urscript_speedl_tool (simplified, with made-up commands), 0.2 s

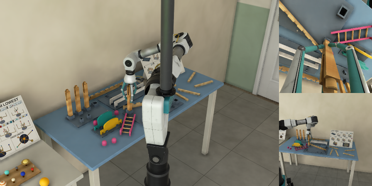R -63 1193 1870, -2 100 0, -73 -2 -69, 19, tips 0 -11 199, 16 8 200, -15 9 200. Base. Camera 1296, 0 52 85, 100 0 0

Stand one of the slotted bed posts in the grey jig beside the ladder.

speedl(in_tool([-0.001, -0.003, 0.004, 0.00, 0.00, 0.00]), a=5)
rq_move(250)
set_thumb([0.000, 0.000, 0.000])
set_index([0.000, 0.000, 0.000])
set_middle([0.000, 0.000, 0.000])
set_base([0.000, 0.000, 0.00])
